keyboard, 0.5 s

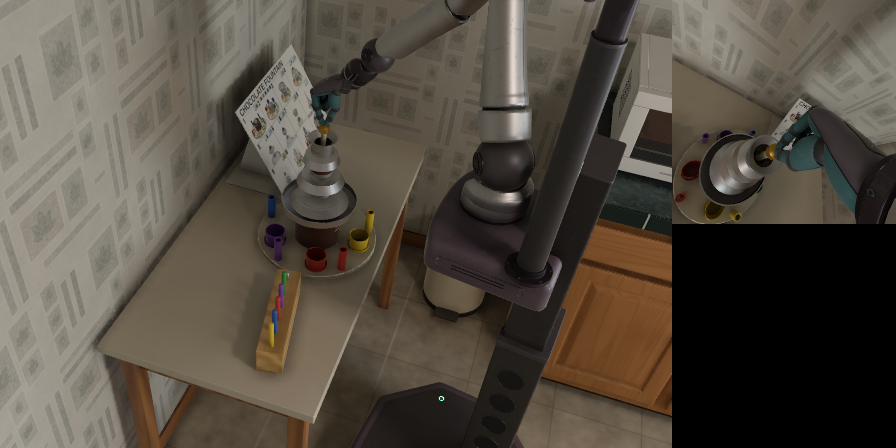R 38 1007 1488, -1 100 0, -89 -1 46, 0, tips 15 39 125, 17 52 125, 6 43 73, -10 40 64, -21 39 58. Base. Camera 1398, 4 67 74, 100 -7 0

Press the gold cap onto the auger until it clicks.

> d1 f7 s2 middle 0 0 -1 ring 0 0 -1 little 0 1 0
